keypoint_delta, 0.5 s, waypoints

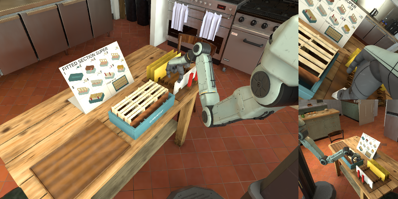R 165 710 942, -3 100 0, -76 -2 65, 36, tips 19 15 149, 20 86 150, 8 52 90, -13 49 79. Base. Camera 871, 2 69 72, 100 -2 0

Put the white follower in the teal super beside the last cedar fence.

R559500561487500516515500493t500513500i500493500m500500500r500500500 B500500500
